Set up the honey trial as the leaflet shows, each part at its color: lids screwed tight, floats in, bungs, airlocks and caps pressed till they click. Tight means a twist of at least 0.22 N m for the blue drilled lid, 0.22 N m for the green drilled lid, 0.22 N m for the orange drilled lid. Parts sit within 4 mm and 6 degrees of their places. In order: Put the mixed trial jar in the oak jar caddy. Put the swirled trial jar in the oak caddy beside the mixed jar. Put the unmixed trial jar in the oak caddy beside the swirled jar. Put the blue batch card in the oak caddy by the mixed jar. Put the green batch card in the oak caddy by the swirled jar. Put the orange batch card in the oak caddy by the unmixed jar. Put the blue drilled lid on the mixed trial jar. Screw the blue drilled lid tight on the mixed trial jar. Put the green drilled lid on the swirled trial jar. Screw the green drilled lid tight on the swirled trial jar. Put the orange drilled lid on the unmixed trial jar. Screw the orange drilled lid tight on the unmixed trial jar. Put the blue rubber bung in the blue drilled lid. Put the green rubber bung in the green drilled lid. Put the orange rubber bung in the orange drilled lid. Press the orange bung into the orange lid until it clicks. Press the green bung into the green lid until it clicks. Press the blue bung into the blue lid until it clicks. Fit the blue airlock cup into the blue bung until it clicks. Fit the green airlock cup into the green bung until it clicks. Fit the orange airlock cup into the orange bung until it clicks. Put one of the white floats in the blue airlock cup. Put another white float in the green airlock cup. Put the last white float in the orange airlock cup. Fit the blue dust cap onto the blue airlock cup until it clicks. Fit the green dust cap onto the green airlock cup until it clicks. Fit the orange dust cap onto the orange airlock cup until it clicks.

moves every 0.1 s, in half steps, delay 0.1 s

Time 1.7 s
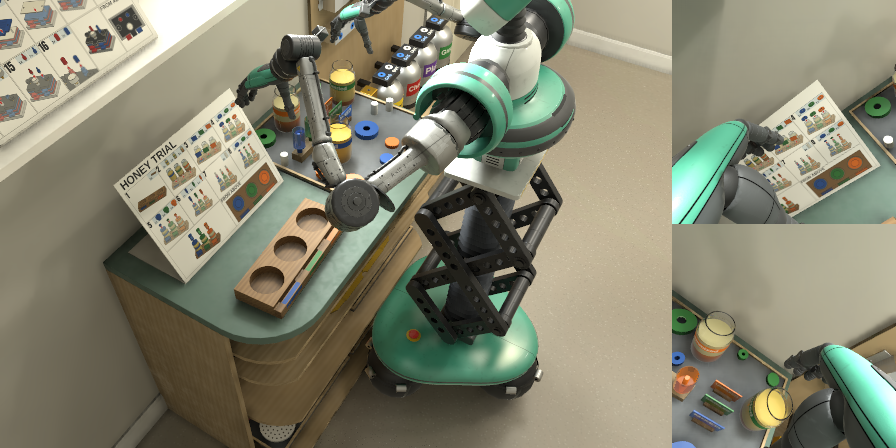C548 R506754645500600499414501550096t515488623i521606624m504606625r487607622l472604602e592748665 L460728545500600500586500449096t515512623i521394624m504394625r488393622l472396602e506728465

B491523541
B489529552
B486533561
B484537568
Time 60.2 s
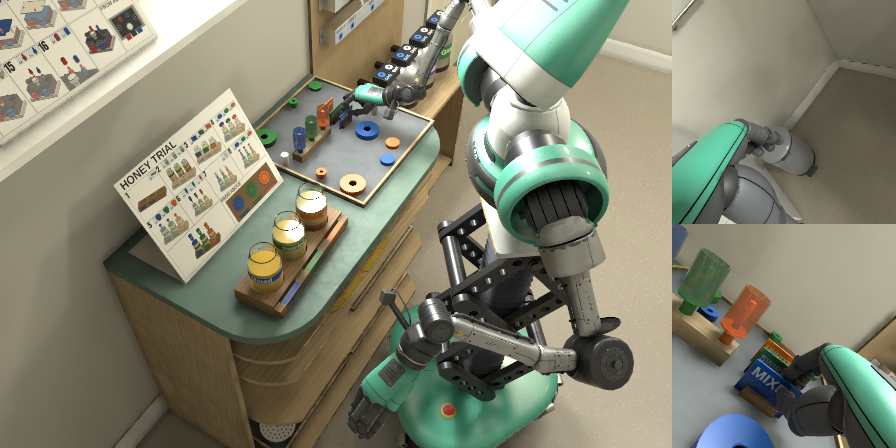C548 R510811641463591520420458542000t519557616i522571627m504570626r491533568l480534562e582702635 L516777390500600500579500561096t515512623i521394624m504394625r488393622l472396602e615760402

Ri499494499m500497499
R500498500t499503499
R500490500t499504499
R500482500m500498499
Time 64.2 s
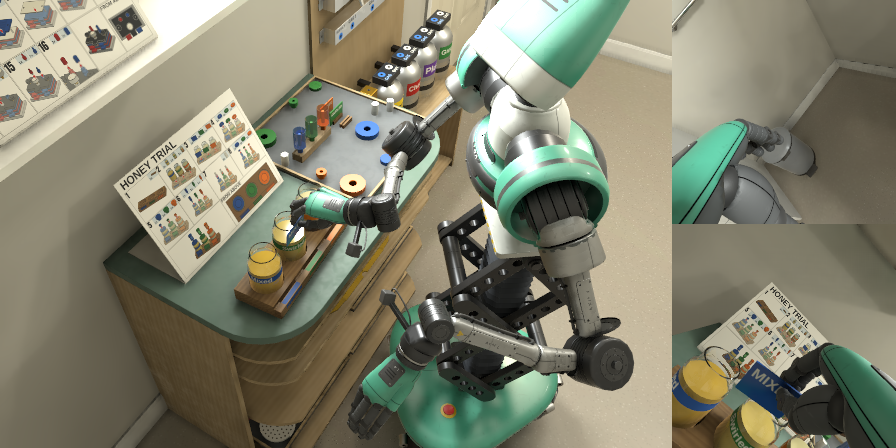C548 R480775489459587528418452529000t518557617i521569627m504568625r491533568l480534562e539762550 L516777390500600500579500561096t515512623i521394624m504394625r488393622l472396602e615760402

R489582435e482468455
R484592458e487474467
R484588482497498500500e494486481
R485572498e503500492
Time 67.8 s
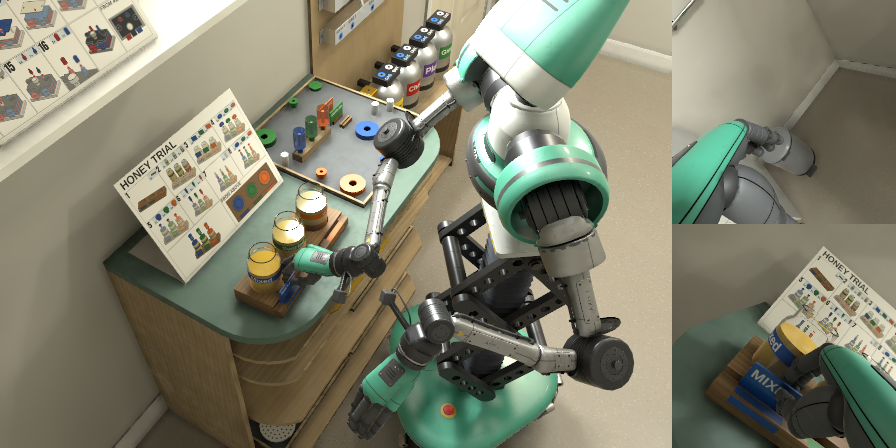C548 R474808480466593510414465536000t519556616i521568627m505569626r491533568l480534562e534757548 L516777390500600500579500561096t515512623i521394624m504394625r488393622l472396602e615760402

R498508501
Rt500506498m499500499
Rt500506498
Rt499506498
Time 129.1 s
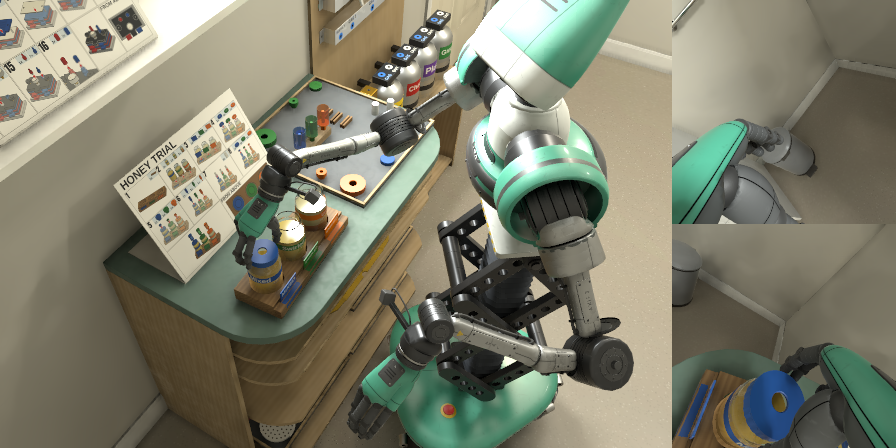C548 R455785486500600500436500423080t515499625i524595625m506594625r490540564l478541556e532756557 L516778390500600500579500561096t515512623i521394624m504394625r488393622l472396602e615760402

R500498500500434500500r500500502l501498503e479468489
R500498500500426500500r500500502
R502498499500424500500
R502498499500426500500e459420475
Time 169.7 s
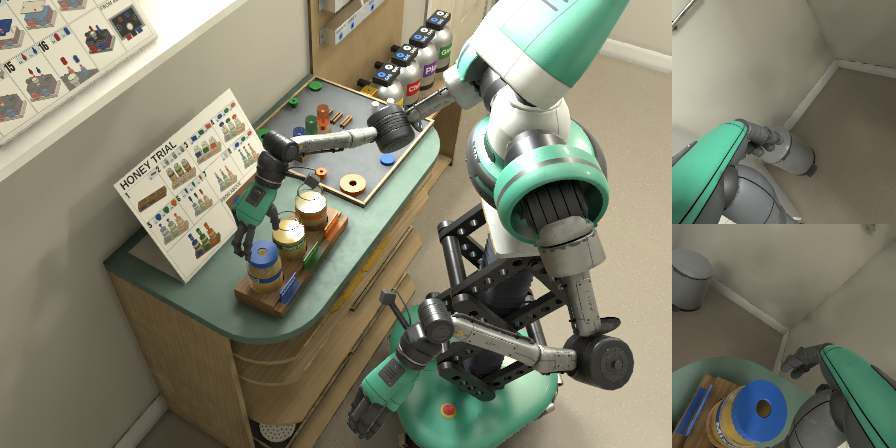C548 R455772486499600500442499419088t514495624i524598625m506598625r490539565l479539559e529752556 L516778390500600500579500561096t515512623i521394624m504394625r488393622l472396602e615760402

R500476500500492497500
R500492500
R500498500500500500500
hold
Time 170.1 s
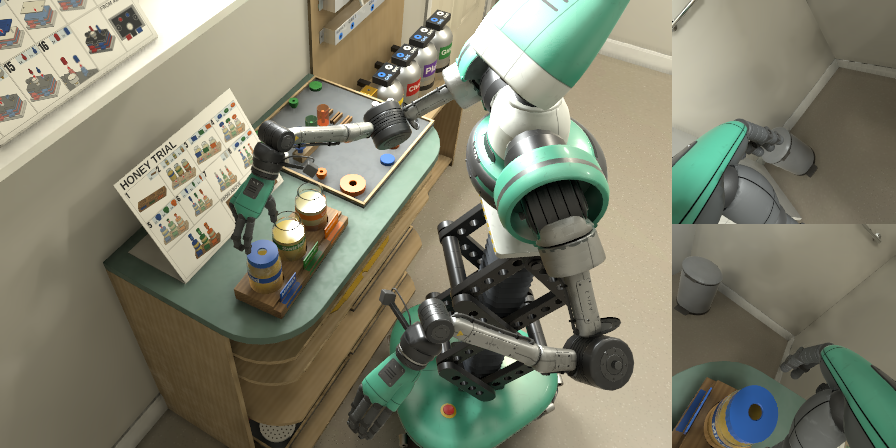C548 R455769486500600500444500417088t514495624i524598625m506598625r490540566l479539559e527750556 L516778390500600500579500561096t515512623i521394624m504394625r488393622l472396602e615760402

hold
hold
R502500499498498501500
R502498496496496501500
R505496490491494502500
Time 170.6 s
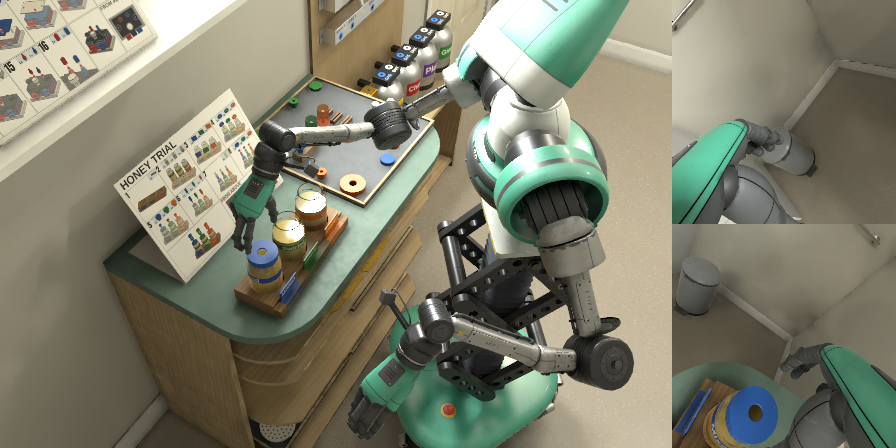C548 R455769486499600499446498416088t514495624i524598625m506598625r490540566l479539559e528751556 L516778390500600500579500561096t515512623i521394624m504394625r488393622l472396602e615760402

R507492483486490505500e505508509
R508488479480486507500e506510513
R510484475474482510500e508514515
R513478473470480511500e510516518
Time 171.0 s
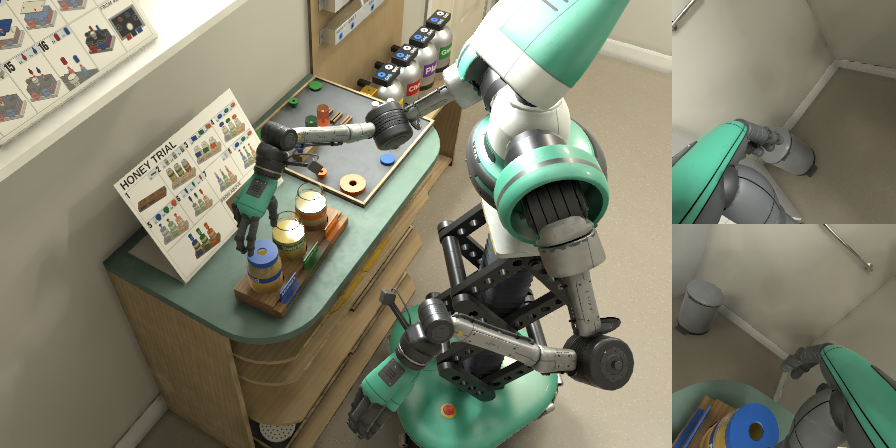C548 R457766480495599484455484412088t514495624i524598625m506598625r490540566l479539559e529753558 L516778390500600500579500561096t515512623i521394624m504394625r488393622l472396602e615760402

R515470471465482512500e511518519
R516462473459482514500e516520521
R519454476454484517500e518522524
R517446483451488519500e521524527
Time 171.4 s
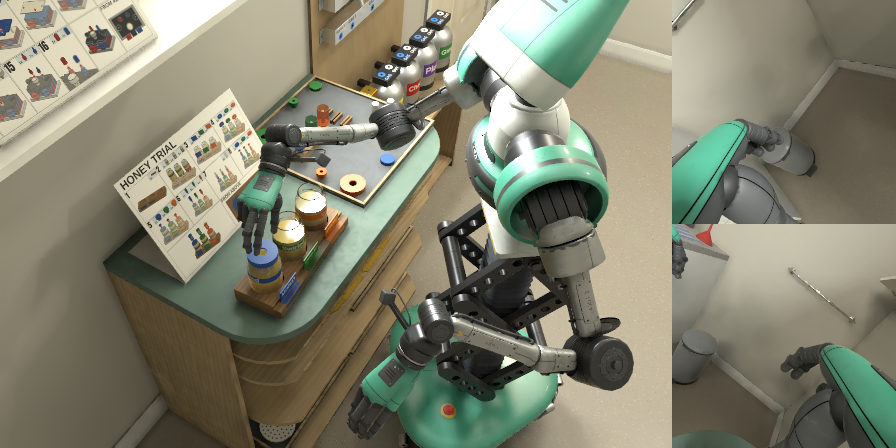C548 R460758473489589455470454417088t514495624i524598625m506598625r490540566l479539559e532757563 L516777390500600500579500561096t515512623i521394624m504394625r488393622l472396602e615760402

R516436491448492519500e524524527
R513430502445498519500e525524529
R508424515444504518500e526524530
R502424530444510515500e528524532
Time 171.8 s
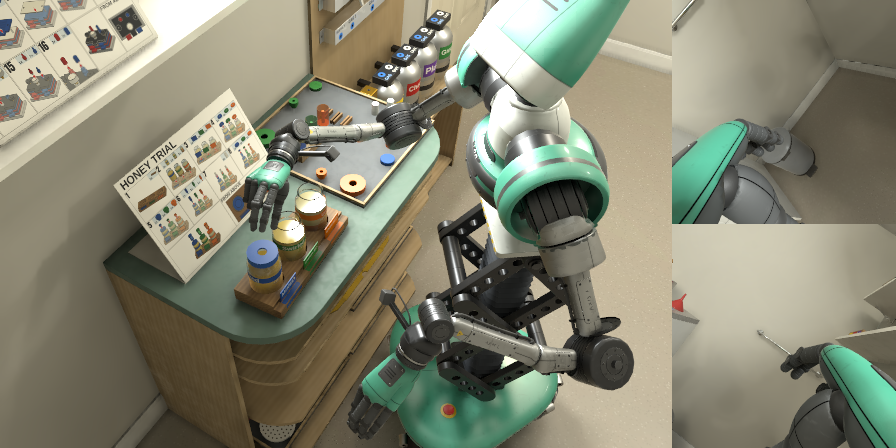C548 R462742472478562424481421442088t514495624i524598625m506598625r490540566l479539559e537762569 L516778390500600500579500561096t515512623i521394624m504394625r488393622l472396602e615760402

R491426548444518512500e530524535
R480432568446528508500e533522538
R469442586450536501500e534518542
R459456602458542494500e534514545
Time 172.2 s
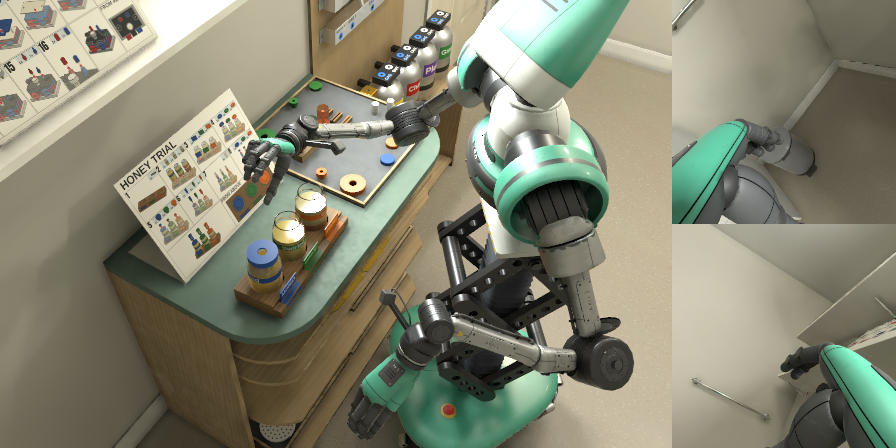C548 R458725486459527413478404480088t514495624i524598625m506598625r490540566l479539559e544766578 L516778390500600500579500561096t515512623i521394624m504394625r488393622l472396602e615760402

R453476616465546488500e535512546
R452496622474546480500e535508546
R457516620483546472500e537504548
R463536615489544467500e535500549
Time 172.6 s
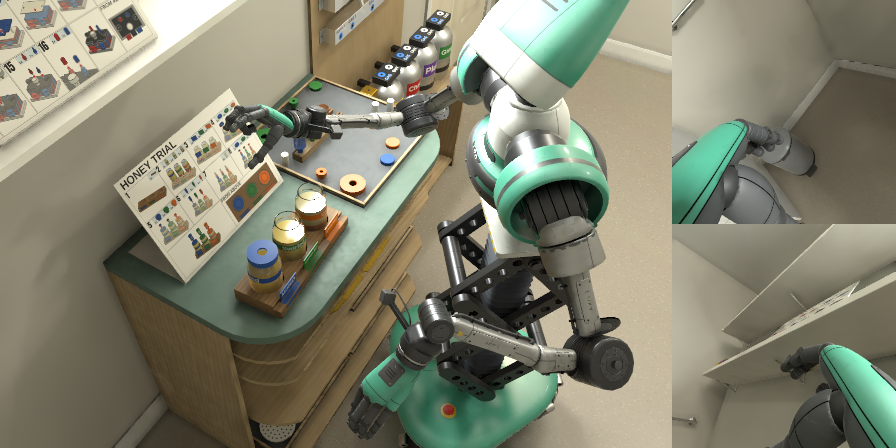C548 R447723512435518427463407509088t514495624i524598625m506598625r490540566l479539559e551767589 L516777390500600500579500561096t515512623i521394624m504394625r488393622l472396602e615760402

R470558611498540459500e535496552
R481564609507536457500e533488553
R493570604517532453500e530480556
R505572602524526452500e526472560
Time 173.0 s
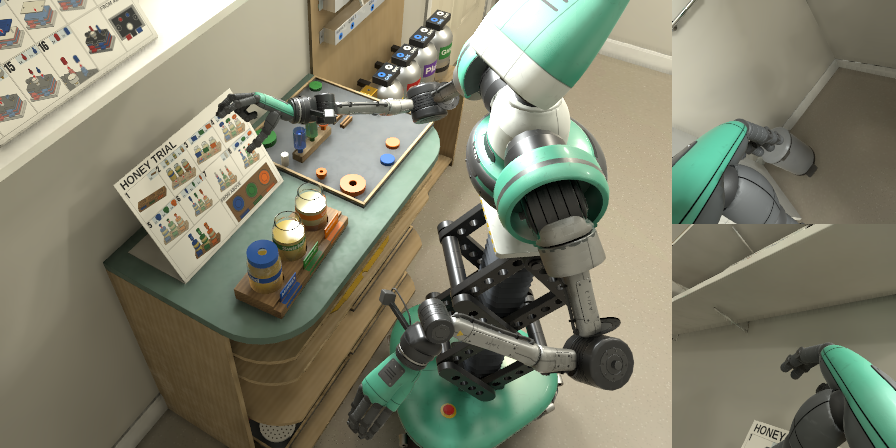C548 R442738536427544448439423519088t514495624i524598625m506598625r490540566l479539559e558765601 L516777390500600500579500561096t515512623i521394624m504394625r488393622l472396602e615760402

R518568596530518452500e524466561
R531562584533510453500e523460557
R545556572536502453500e521458554
R554552562534498454500e518458548
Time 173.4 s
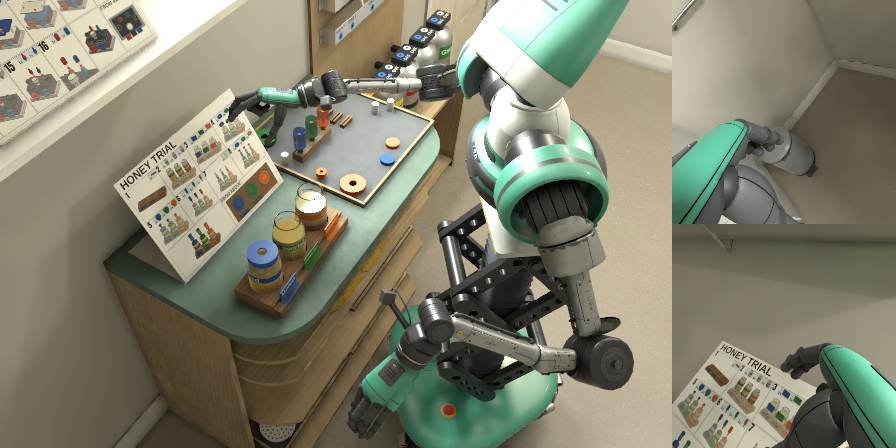C548 R449753556445577469417445508088t514495624i524598625m506598625r490540566l479539559e564757613 L516777390500600500579500561096t515512623i521394624m504394625r488393622l472396602e615760402

R562544549533492455500e516458542
R565534541530488458500e516458536
R566530533527486461500e514462531
R563522527523484466500e514466528
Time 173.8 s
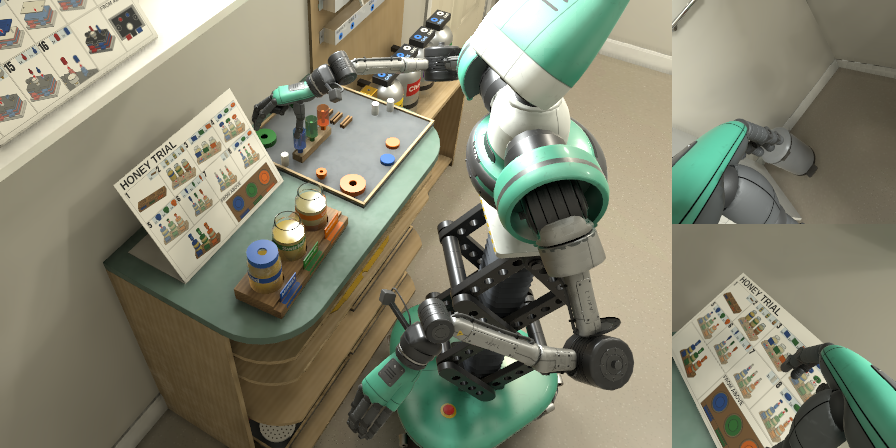C548 R464763566474595485404472492088t514495624i524598625m506598625r490540566l479539559e568749621 L516777390500600500579500561096t515512623i521394624m504394625r488393622l472396602e615760402

R559518522520484469500e510470523
R553512518517484474500e507474517
R543506513513486478500e506478513
R535504509510490484500e502482509
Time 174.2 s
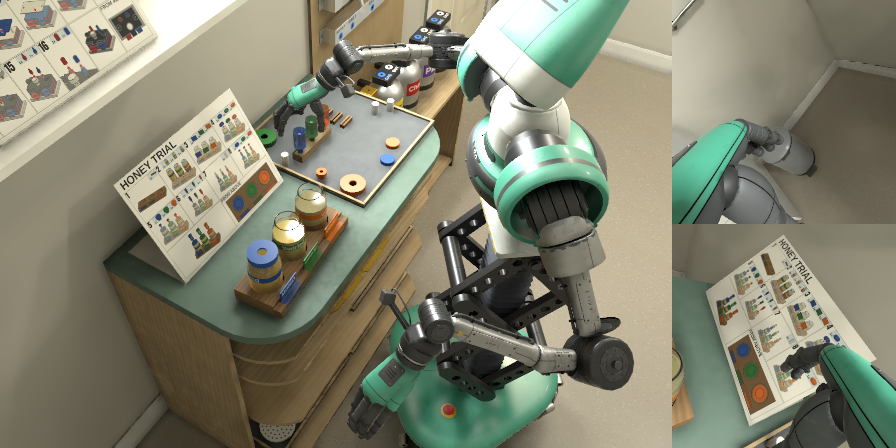C548 R477766571494600497403493478088t514495624i524598625m506598625r490540566l479539559e570743625 L516777390500600500579500561096t515512623i521394624m504394625r488393622l472396602e615760402

R525502507508492488500
R514502504
hold
hold
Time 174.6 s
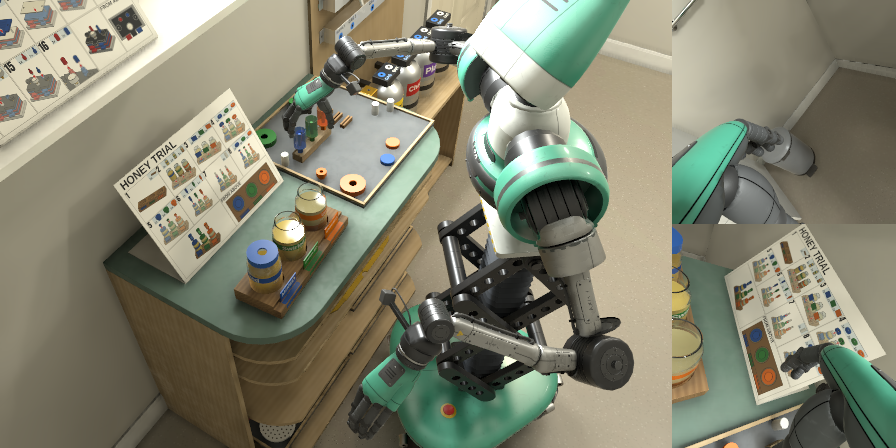C548 R481766572499600500403499474088t514495624i524598625m506598625r490540566l479539559e571741627 L516778390500600500579500561096t515512623i521394624m504394625r488393622l472396602e615760402

hold
R494490511t501504501i500498501m500499500
R486486523t501511502i499494501m500496500r500500499l500501499
R475504541502496499500t501504501i500498500m500499500r499500500l500500501
R465530557500494500500t500510501i500496500m500496500r500500499l500500499
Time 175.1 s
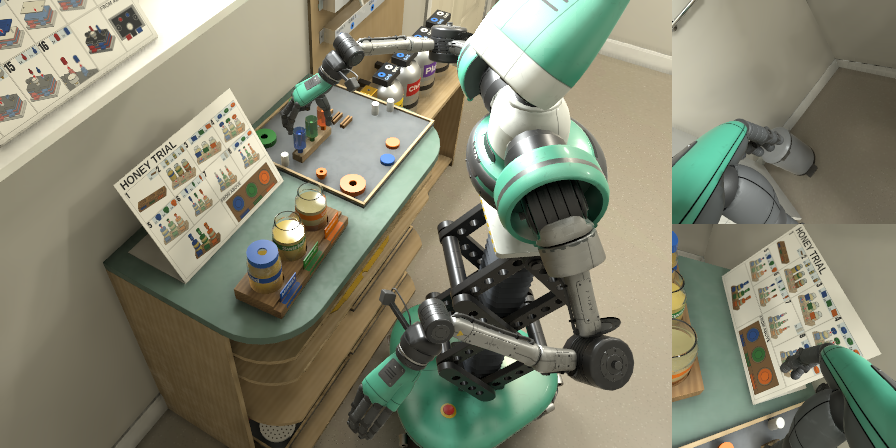C548 R479765575499600500403500474079t515501625i524594626m506596625r490540565l479539559e570740627 L516777390500600500579500561096t515512623i521394624m504394625r488393622l472396602e615760402

R455554574500494500500t500496499i500502499m501500500r500500501l500500501
R448566586500494500500m501500500
R442566591500492500500i500502500m500501500
R440564595500492500500
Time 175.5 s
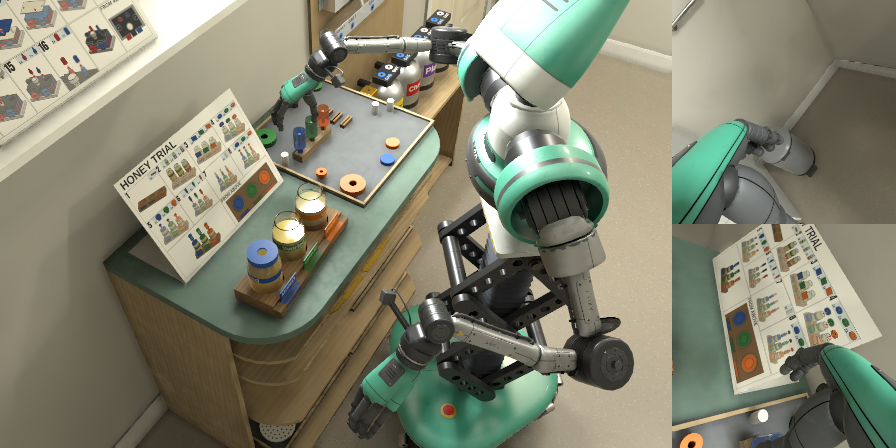C548 R468777592501600500405501469081t515500625i524595625m507596625r490540566l478539560e569742625 L516777390500600500579500561096t515512623i521394624m504394625r488393622l472396602e615760402

R437564592501492502500
R435568586500492503500
R434576576500492503500
R436582561501494502500
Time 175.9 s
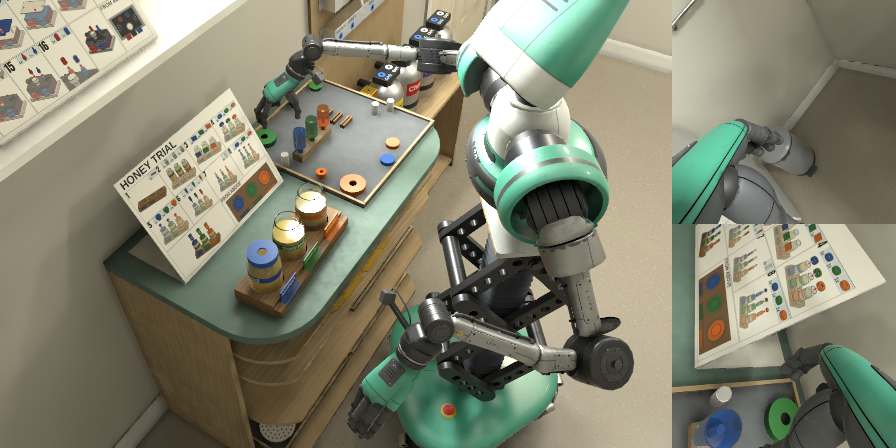C548 R455792611500600499407500463082t515498624i524596626m506596625r490540566l478539560e557747617 L516777390500600500579500561096t515512623i521394624m504394625r488393622l472396602e615760402

R448572540
R461556526
R476534515
R487518506
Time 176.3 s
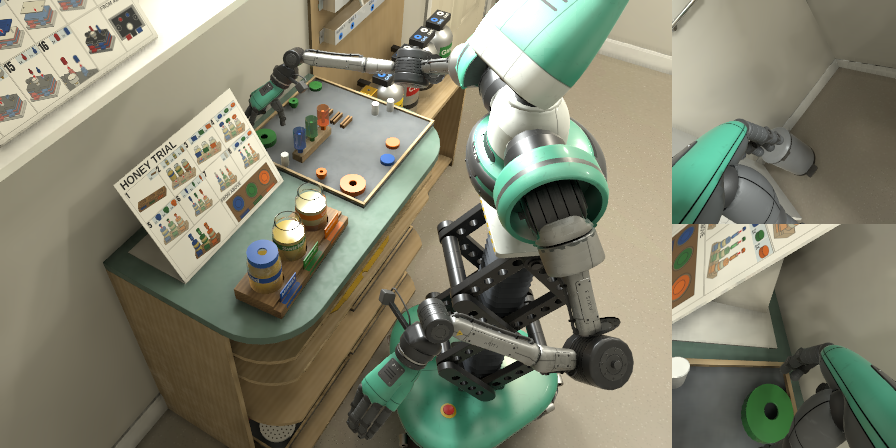C548 R445806620501600499408500461082t515498624i524596626m506596625r490540566l478539560e544747607 L515778390500600500579500561096t515512623i521394624m504394625r488393622l472396602e615760402

R494508502
hold
hold
R500500500500498500500
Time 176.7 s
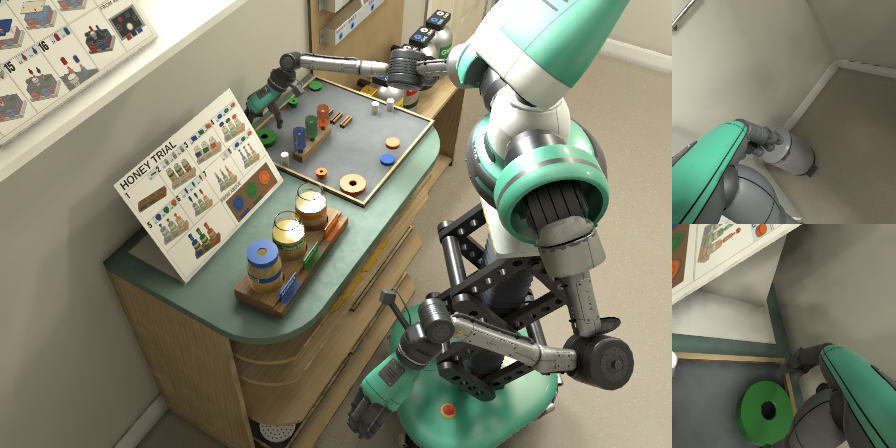C548 R443808620500600500408500461082t515498624i524596626m506596625r490540566l478539560e542746606 L516777390500600500579500561096t515512623i521394624m504394625r488393622l472396602e615760402

hold
R500498500500500500500
hold
hold
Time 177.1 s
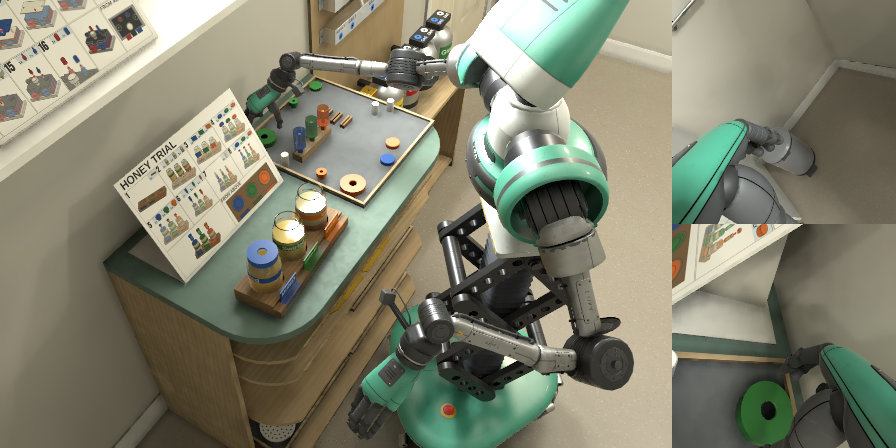C548 R443808620500600500408500461082t515498624i524596626m506596625r490540566l478539560e542746606 L516778390500600500579500561096t515512623i521394624m504394625r488393622l472396602e615760402

R500514500
R499528498
R500530497
R500526500
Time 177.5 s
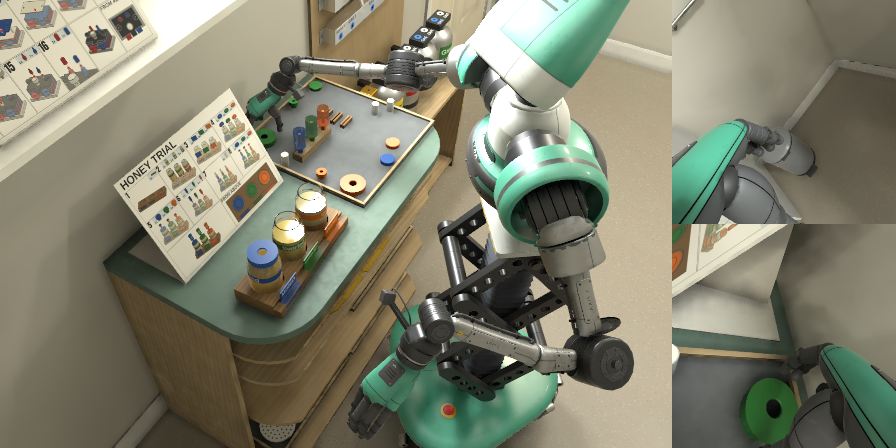C548 R443812620500600500408500461082t515498624i524596626m506596625r490540566l478539560e540746604 L516778390500600500579500561096t515512623i521394624m504394625r488393622l472396602e615760402

R500516500
R500504500
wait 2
Rt500503500i500498500m500497500
Rt500508500i500493500m500492500
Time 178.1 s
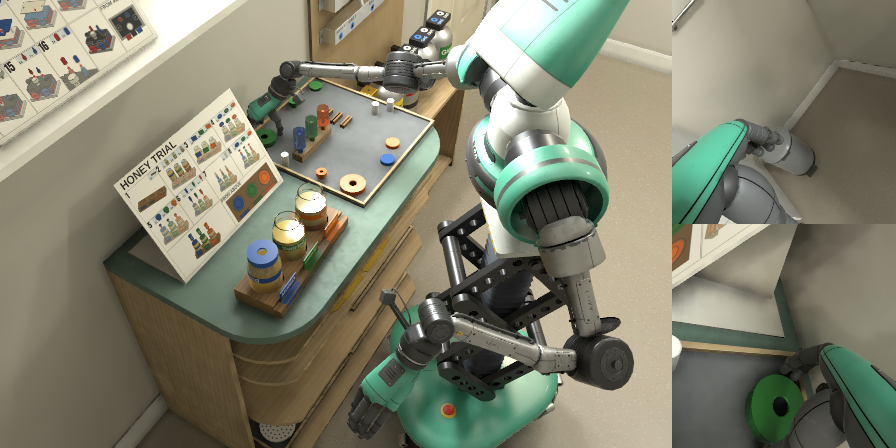C548 R443814620500600500408500461081t515499624i524595626m506595625r490540566l478539560e540746603 L516777390500600500579500561096t515512623i521394624m504394625r488393622l472396602e615760402

Rt500512500i500489500m500488500
Rt500511500i500489500m500488500
Rt500501500i500489500m500496500
Rt500505500i500501500m500499500
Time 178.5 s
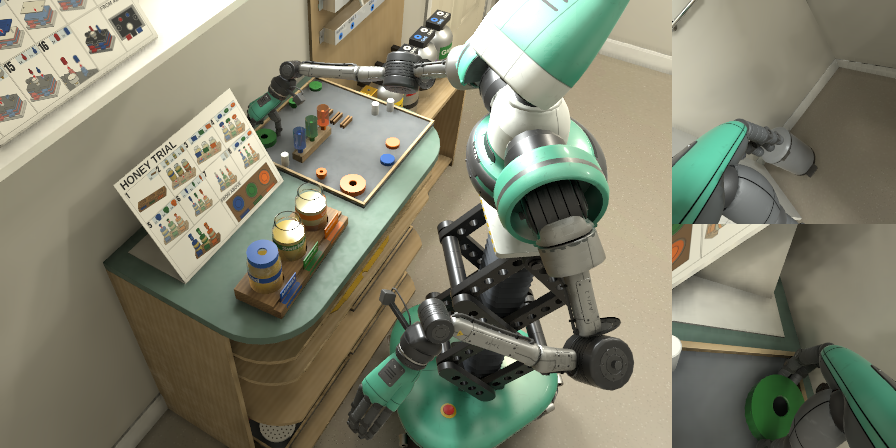C548 R443814620500600500408500461067t515504624i524585626m506586626r490540566l478539560e540746603 L516778390500600500579500561096t515512623i521394624m504394625r488393622l472396602e615760402

Rt500514500i499499500m500497499r500500497l501500498
Rt501523499i499496500m500494499
Ri499492500m500491499r500500497l501500497
Ri499490500m500488499r500500497l501500497
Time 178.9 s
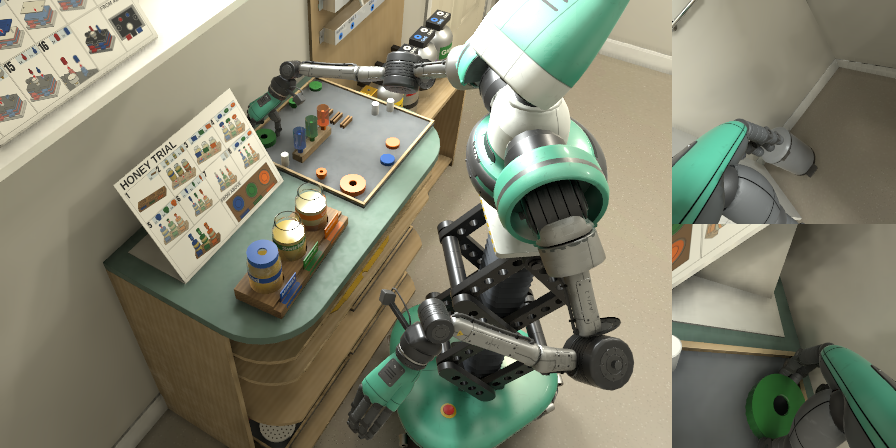C548 R443814620500600500408500461065t515508625i524588626m506588625r490540563l479539558e540746603 L516778390500600500579500561096t515512623i521394624m504394625r488393622l472396602e615760402

Rr500500497
Rr500500497l500500498
Rm500489498r500500497l500500498
hold
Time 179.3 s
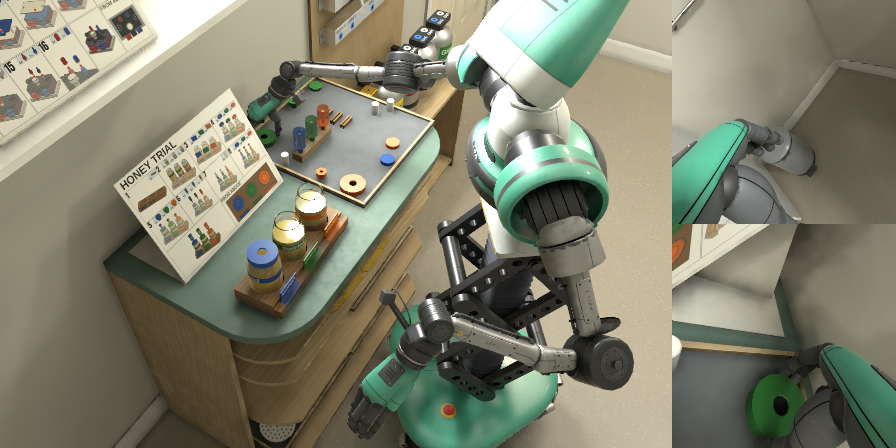C548 R443814620500600500408500461065t515507625i524587626m506587626r490540560l479539554e540746603 L516778390500600500579500561096t515512623i521394624m504394625r488393622l472396602e615760402

R500494500r500501497l500501498
R502470499
R503440497
R506412492r499501499l500501499
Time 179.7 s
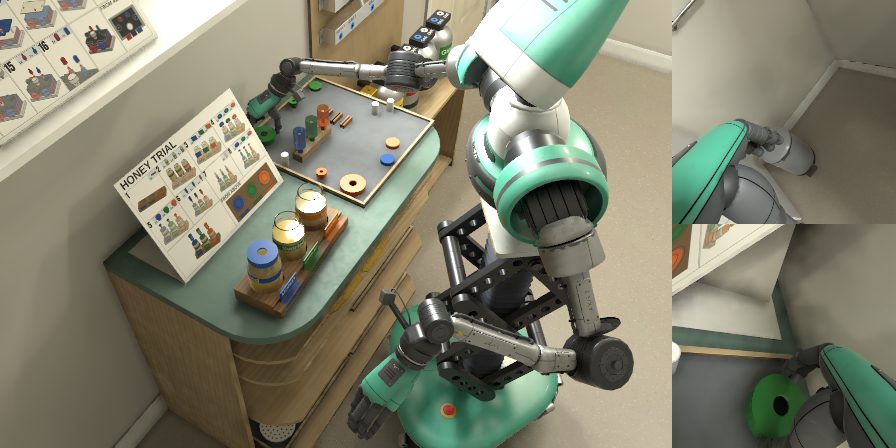C548 R443808620500600500408500461065t515507625i524587626m506587625r490541557l479540552e543747606 L515778390500600500579500561096t515512623i521394624m504394625r488393622l472396602e615760402

R515398484500498500500
R523402472500486500500
R532414461499474498500r500501499l500501499
R539430450499466498500
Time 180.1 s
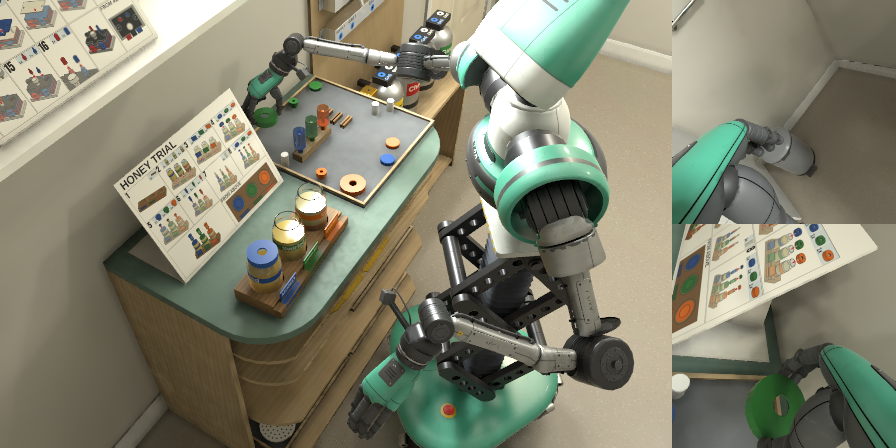C548 R448787614500600501412500452065t515507625i524587626m506587625r490542557l478541552e550745614 L516777390500600500579500561096t515512623i521394624m504394625r488393622l472396602e615760402

R543446443499462498500
R549462438499460498500
R552474435499460498500e526498517
R554486431499460498500e523500514
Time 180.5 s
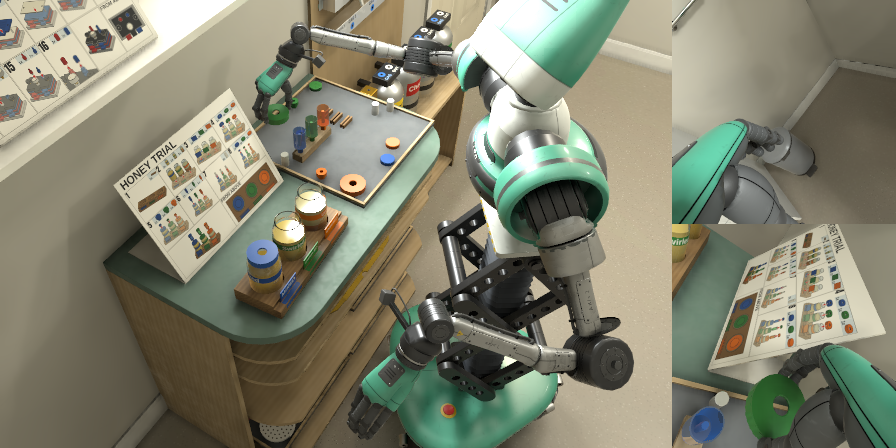C548 R459778601500600501429500429065t515507625i524587626m506587625r490542556l478542551e555744618 L516778390500600500579500561096t515512623i521394624m504394625r488393622l472396602e615760402

R554494428499460498500
R552498425497460500500
R546498422497460500500
R541498419499460498500
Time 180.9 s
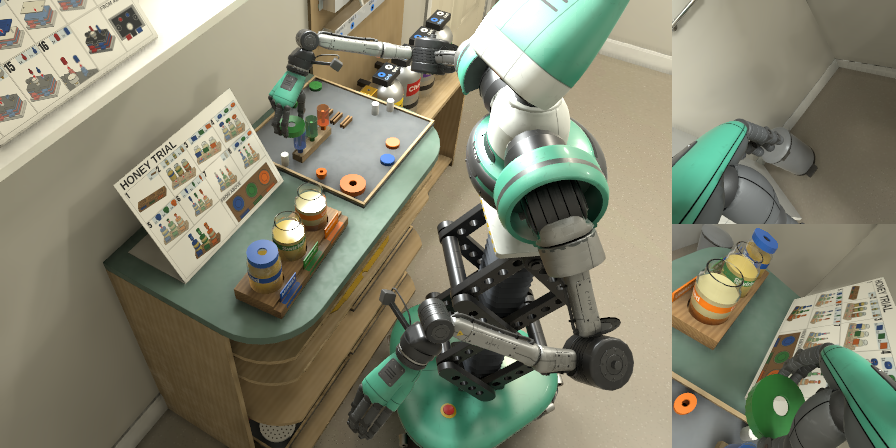C548 R470777585499600500453500412065t515507625i524587626m506587625r490542556l478542551e559746620 L516777390500600500579500561096t515512623i521394624m504394625r488393622l472396602e615760402

R535498416499460498500
R527498412499462498500
R521496412499462498500
R513496412499460498500
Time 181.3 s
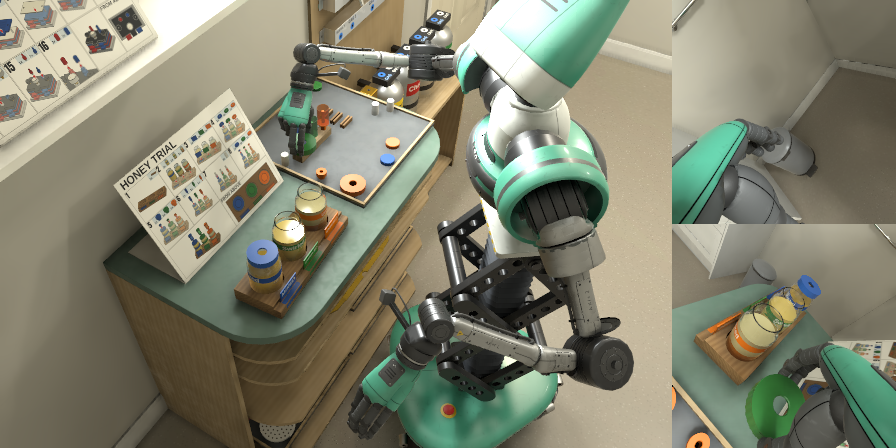C548 R476777567500600500481500402065t515507625i524587626m506587625r490542556l478542551e554749615 L516777390500600500579500561096t515512623i521394624m504394625r488393622l472396602e615760402

R507494411500460500500
R499494411500462500500
R493492410500462500500
R488492410499462498500
